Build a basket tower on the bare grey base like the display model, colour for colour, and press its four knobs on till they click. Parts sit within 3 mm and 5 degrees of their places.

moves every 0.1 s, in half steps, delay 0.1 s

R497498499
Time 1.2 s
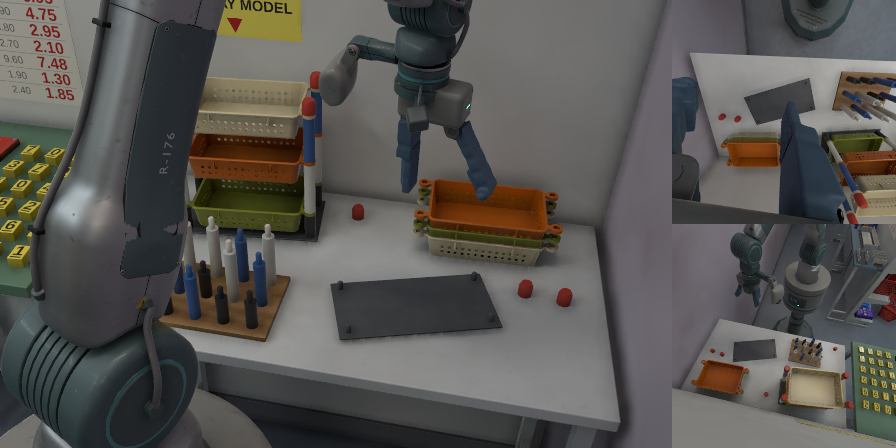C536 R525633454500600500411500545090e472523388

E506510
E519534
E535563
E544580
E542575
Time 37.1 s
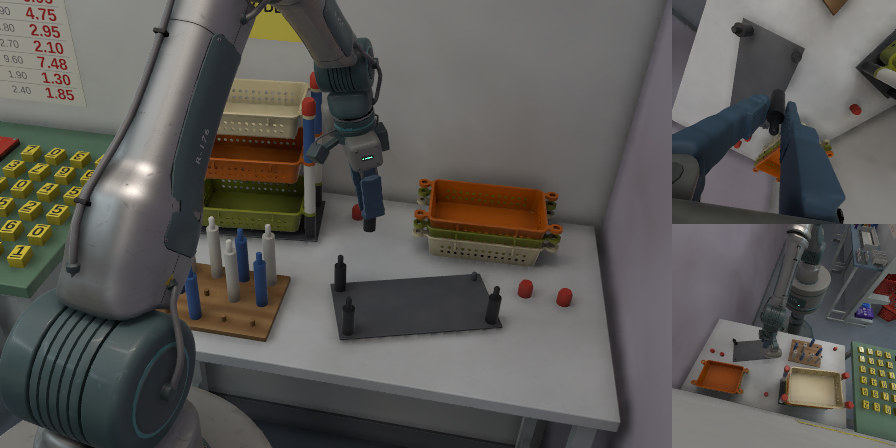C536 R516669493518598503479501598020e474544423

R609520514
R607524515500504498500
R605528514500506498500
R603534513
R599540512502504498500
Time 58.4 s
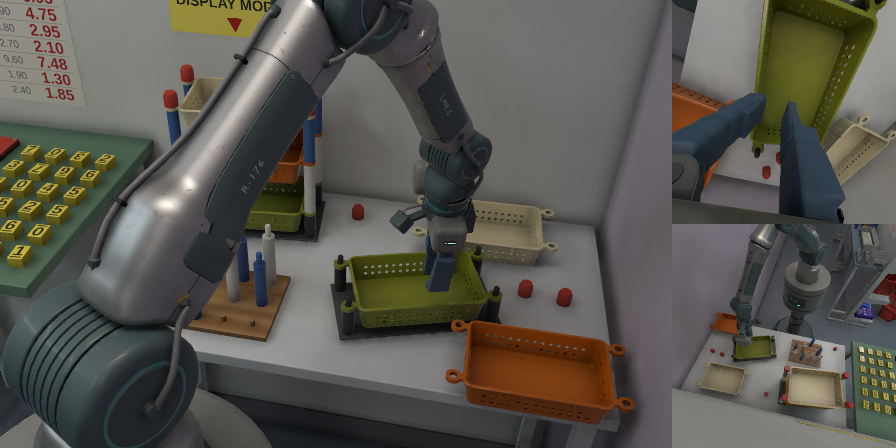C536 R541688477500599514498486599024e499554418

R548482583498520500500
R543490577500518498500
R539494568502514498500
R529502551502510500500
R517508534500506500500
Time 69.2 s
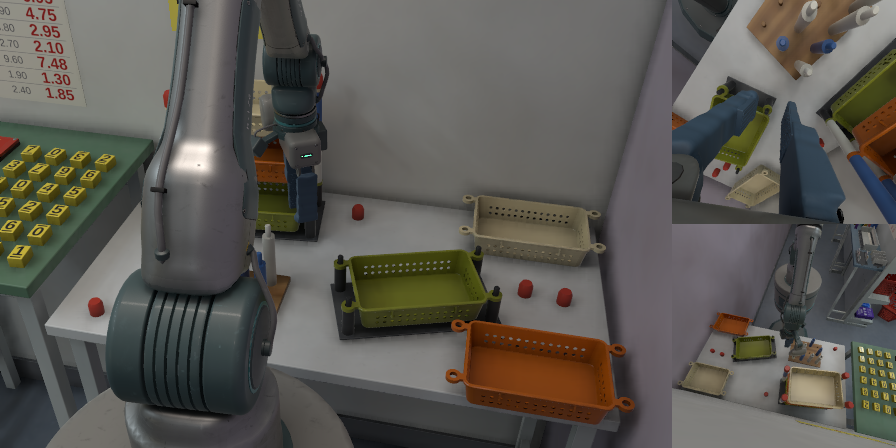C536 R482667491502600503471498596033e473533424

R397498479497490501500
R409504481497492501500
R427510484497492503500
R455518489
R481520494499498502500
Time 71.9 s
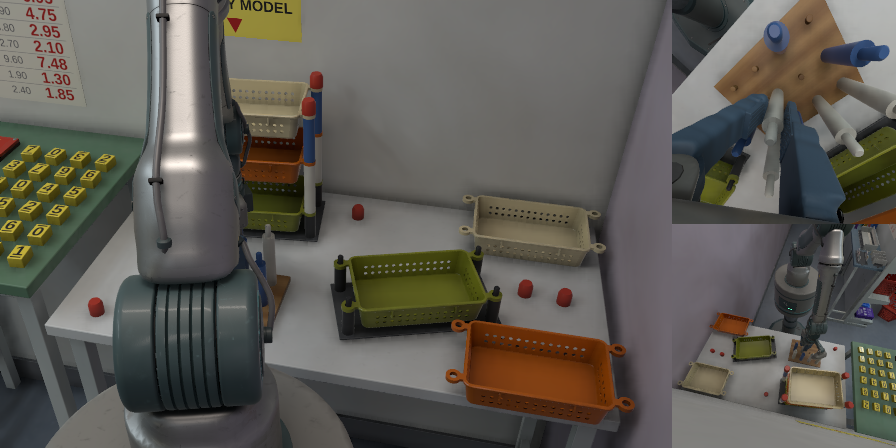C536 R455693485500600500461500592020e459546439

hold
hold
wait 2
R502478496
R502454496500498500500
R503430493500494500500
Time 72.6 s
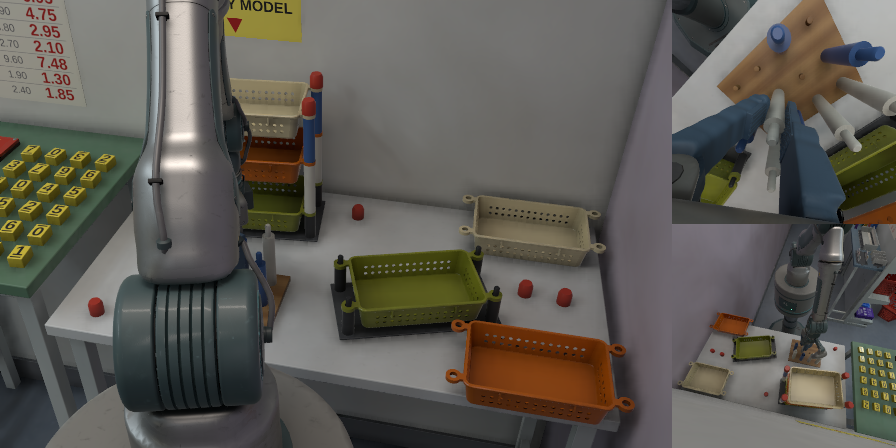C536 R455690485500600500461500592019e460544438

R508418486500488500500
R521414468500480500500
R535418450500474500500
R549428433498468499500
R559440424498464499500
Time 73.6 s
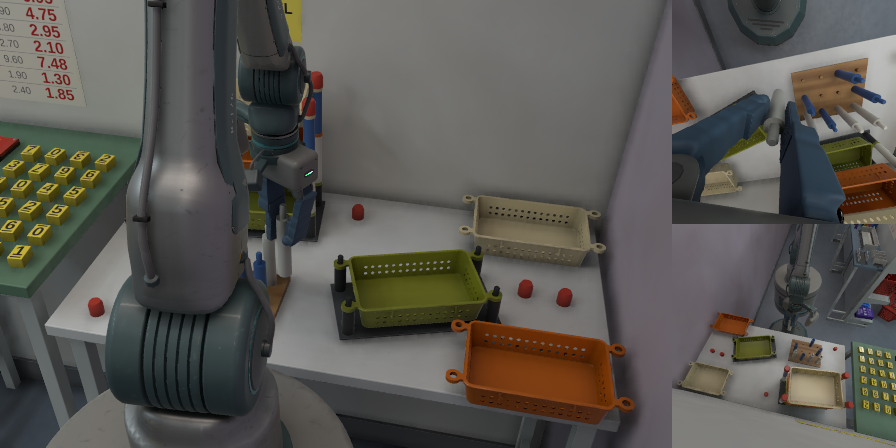C536 R481659461499600501421499561019e471522402

R604510520499468498500
R592524529498472497500
R571532529498478497500
R541534520501484497500
R518532510
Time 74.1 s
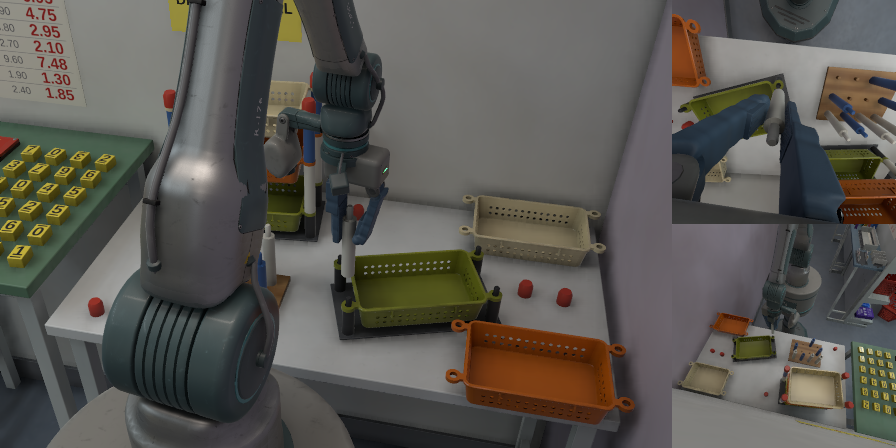C536 R503665467499600499408500540019e482526409

R504520500
hold
hold
hold
R499498498500498500500
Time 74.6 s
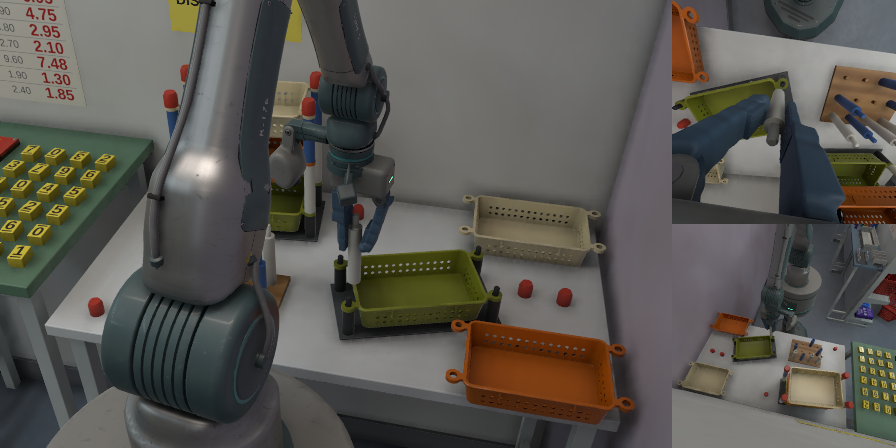C536 R504668467500600500408500538019e484528413

R498502496
R492514490500500500500
R487528484
R490530487
R495524493
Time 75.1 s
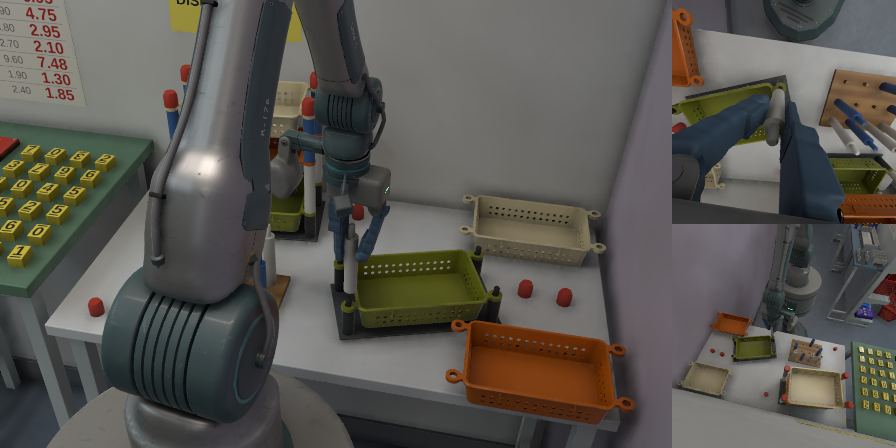C536 R503673465500600500407500538019e484529414

R498520496
R499520498
R499520498
R500520500
R499512498
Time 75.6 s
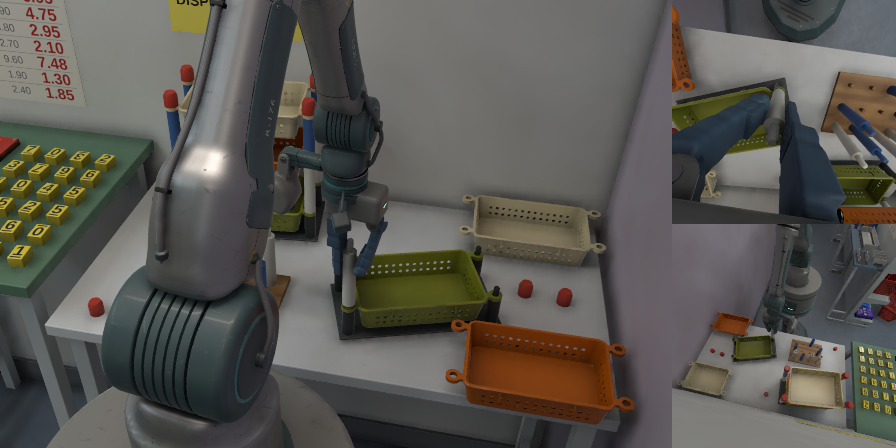C536 R502679465500600500407500538019e486532419

hold
R499504498
hold
R499504498500500500510
R499502498
R497500499
hold
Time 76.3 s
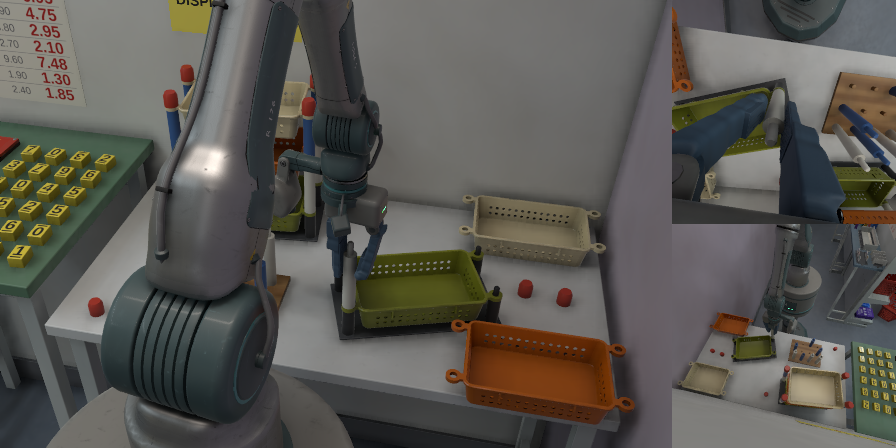C536 R502680465500600500407500538029e486533420

hold
R499496498
hold
hold
hold
R497478499
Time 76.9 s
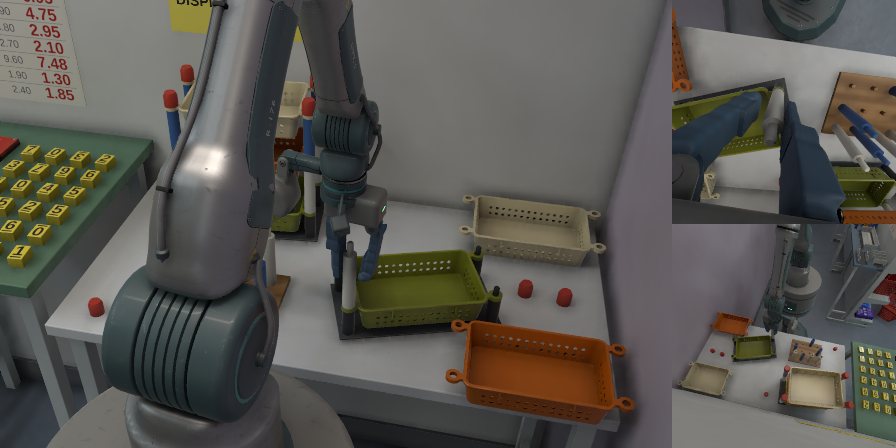C536 R502680465500600500407500538030e486533420

R497456499
R497434497
R497422499500500500504
R494426500500496500500
R486440503500492500500
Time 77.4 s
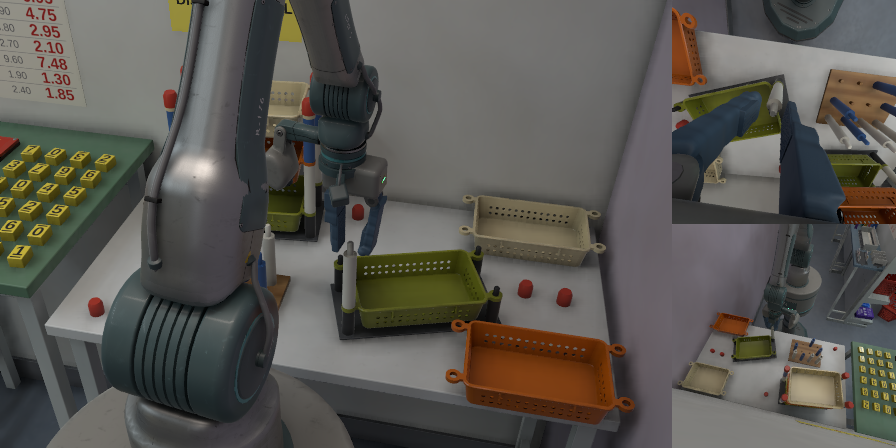C536 R501665466500600500407500537030e482527411

R467452515500484500500
R444460528500476500500
R424468536498470501500
R411478540498466501500
R409486543500464502500
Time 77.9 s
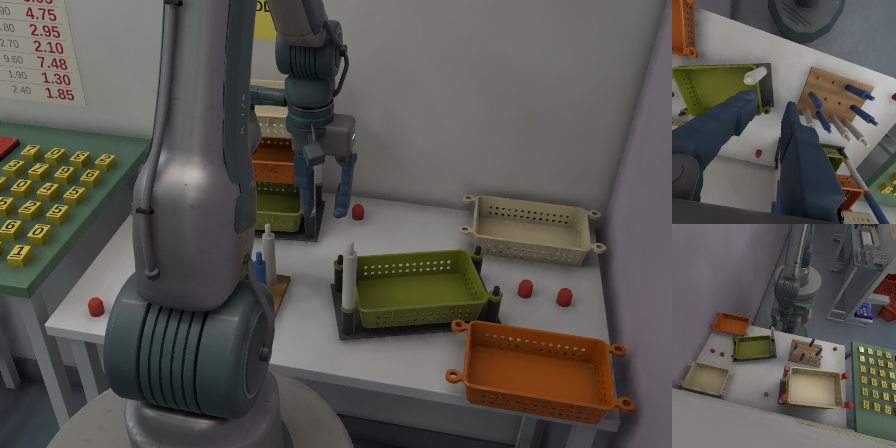C536 R488654472501600500402501518034e475523405

R411492542500464502500
R415496539500464502500
R415502540500464502500
R416506540502464502500
R417508541502464502500
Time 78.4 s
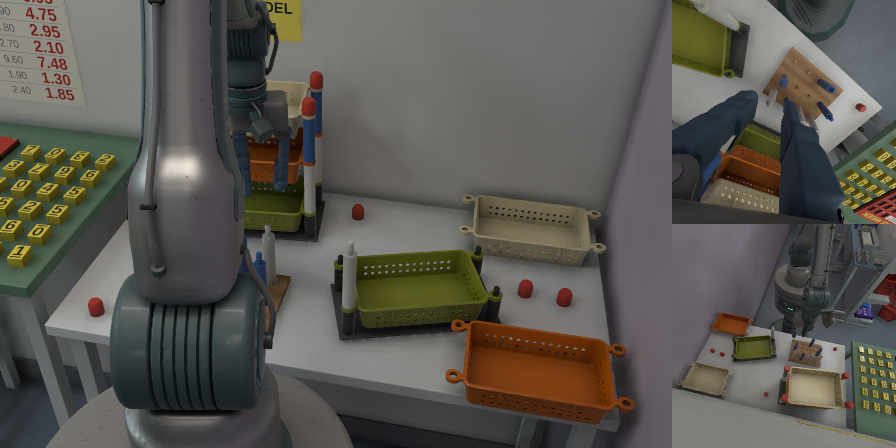C536 R464654484501600499401501485034e466526412

R417512539502464502500
R416518538499464502500
R415526539500464500500
R417532539502466501500
R429542532501470503500
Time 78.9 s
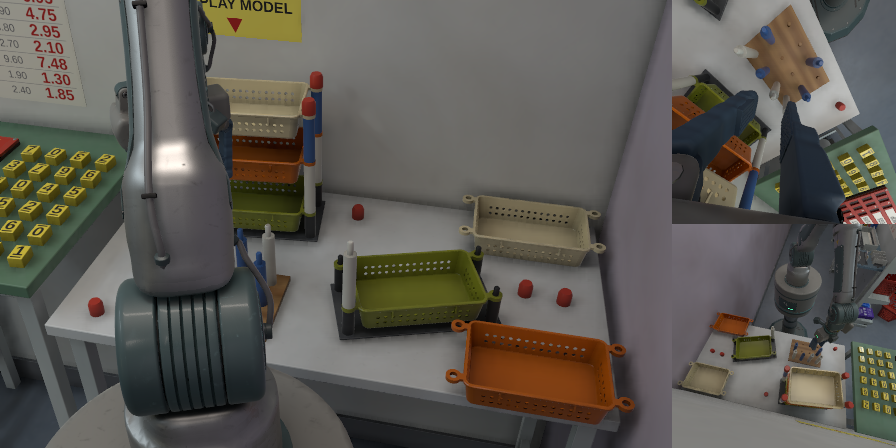C536 R442659495501600499412501453033e456532422

R448548523501476503500
R472546513502484501500
R489536505502490501500
R498518499
hold
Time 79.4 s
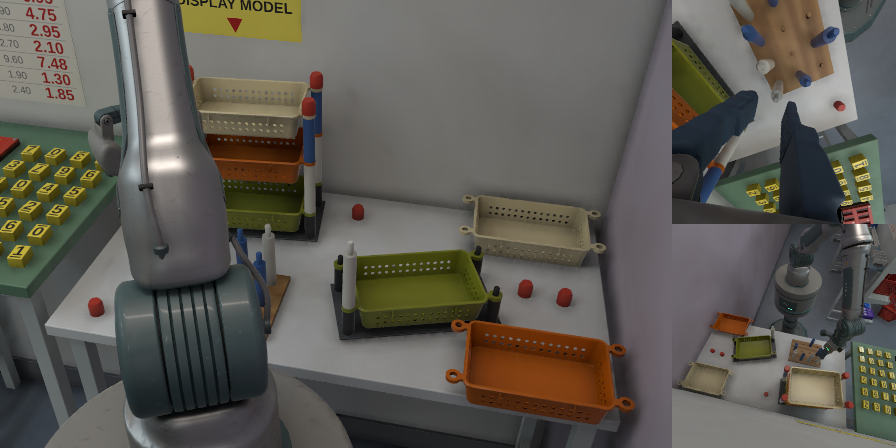C536 R432671500501600499421500438033e449541432

hold
R501520496
R501546496
R502568497
R502574497
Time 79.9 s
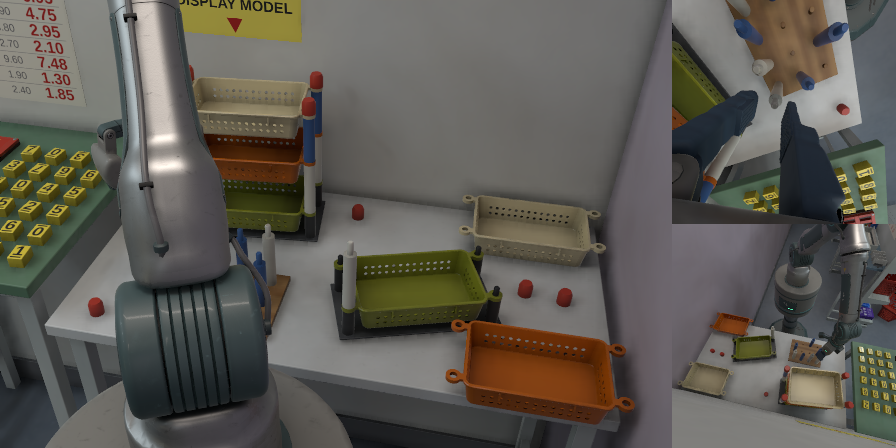C536 R432678500500600500421500438033e449544435

R502568497
R500552497
R501532498
R501516498502500501477
R503504500
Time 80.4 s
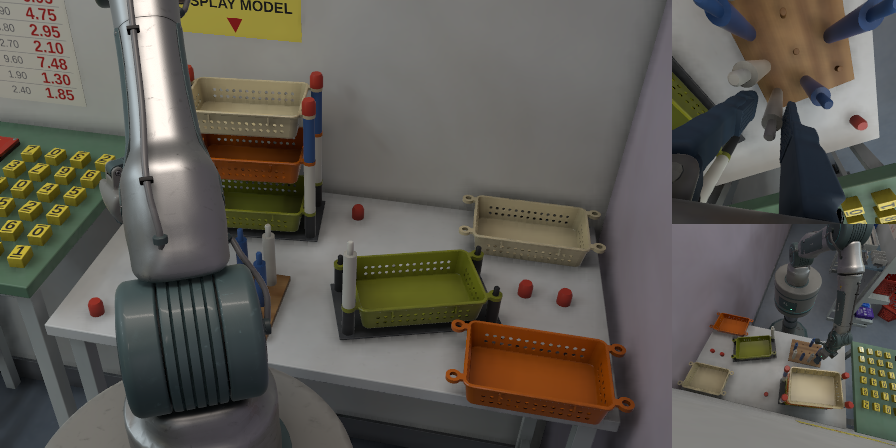C536 R432693500500600500421500438034e447552443

R504500498
hold
hold
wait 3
R501478498
R501456498
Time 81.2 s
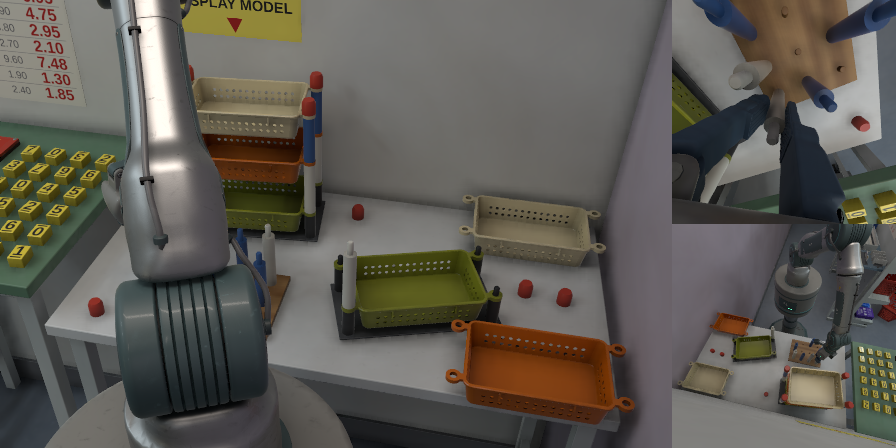C536 R432693500500600500421500438019e447553443

R501428496
R502414497
R510408503
R524414508
R547422518
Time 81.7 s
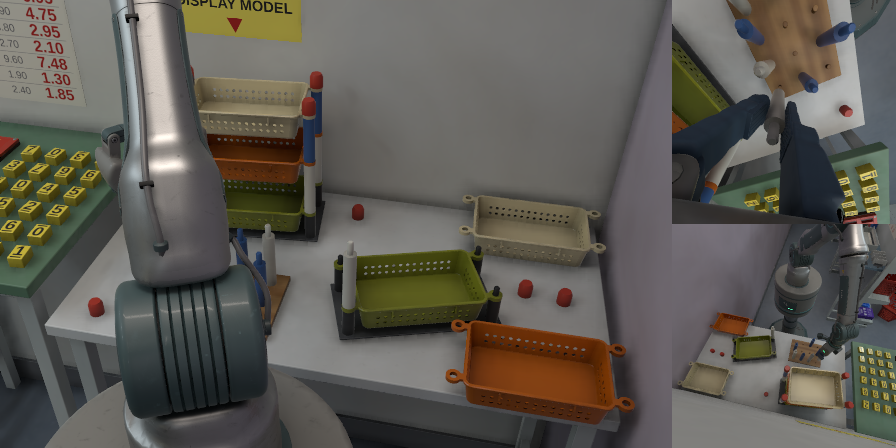C536 R433675500500600501421500438019e450543435

R569430525
R584442529
R592452528
R599462526
R601468523
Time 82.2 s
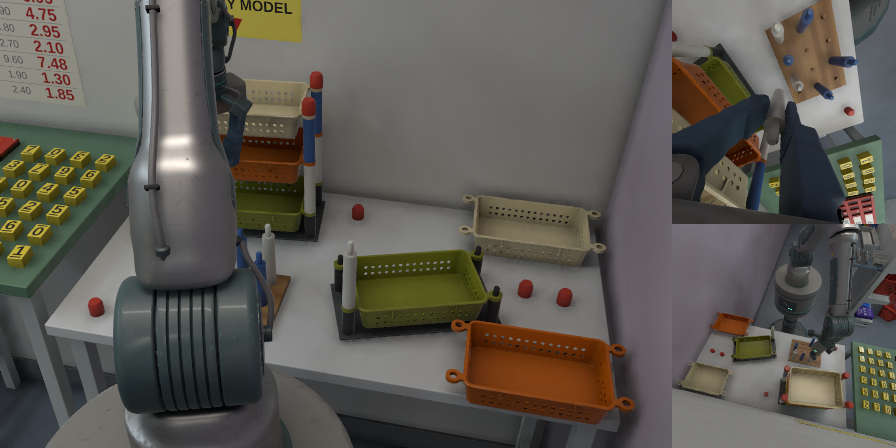C536 R451659507499600500421499438019e460538431

R604474520
R605478515
R605482511
R608484508
R609486503
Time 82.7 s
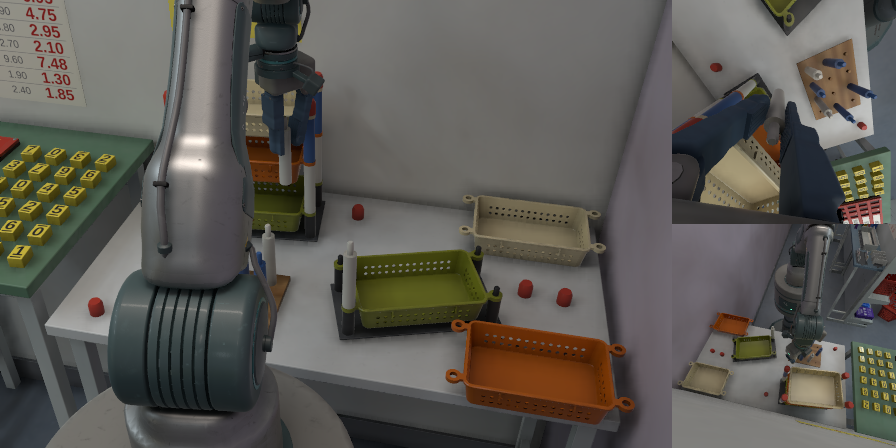C536 R479653513499600500421499438019e472539431

R610490499
R609492493
R609494490
R607496486
R607500482
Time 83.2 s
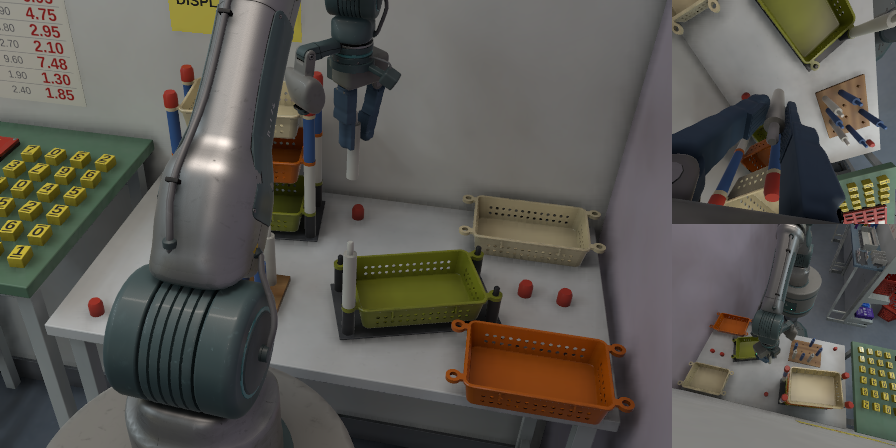C536 R508651513499600500421499438019e485541432

R606504478
R605506475
R603510471
R601516467
R597524463
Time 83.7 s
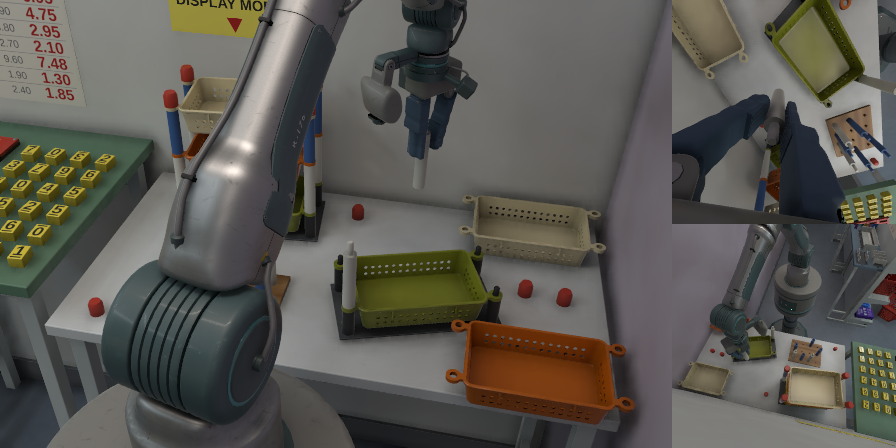C536 R536653508499600500421499438019e499546431

R589534460
R573544465
R552550472
R528546484
R508538493
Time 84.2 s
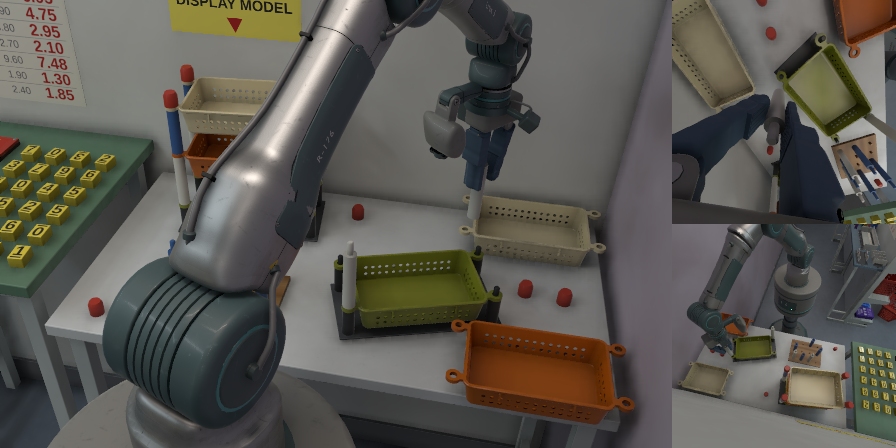C536 R558663500499600500421499438019e511552431

R500520497
hold
hold
hold
hold
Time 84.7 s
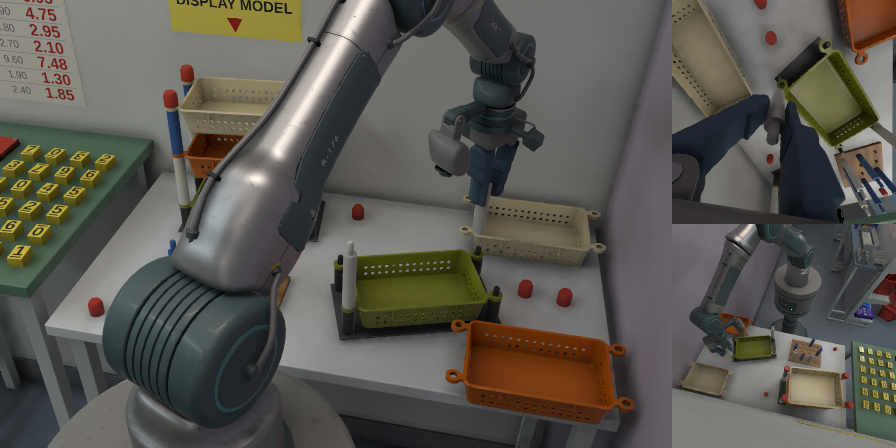C536 R559668499500600500421500438019e513554432

R496498499
R494498501
hold
hold
hold
R501512488
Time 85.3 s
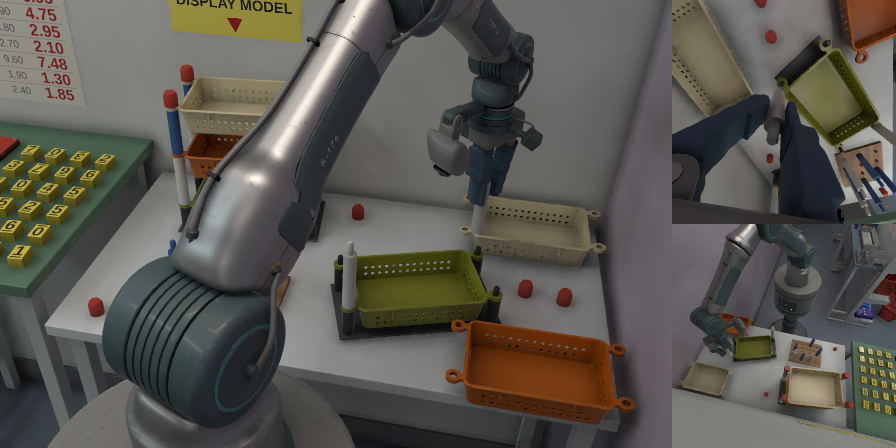C536 R559669499500600500421500438019e512554432

R506526479
R505528484
R502522494
R498520499
R498520499
